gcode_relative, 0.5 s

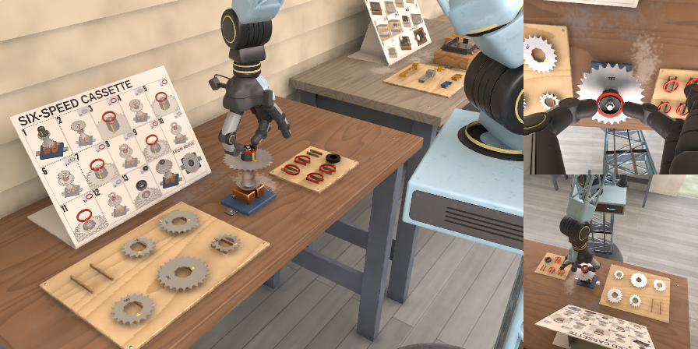R 581 51 136, 0 1 -100, -14 -99 -1, 34, tips 0 -31 158, 30 113 166, 0 27 159, -30 113 166. Camera 19 995 693, 42 -76 -50, -87 -49 0

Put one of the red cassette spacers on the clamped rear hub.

G91 G1 X0.5 Y0.1 Z-15.7 A0.0 B0.0 C0.0 S30.7
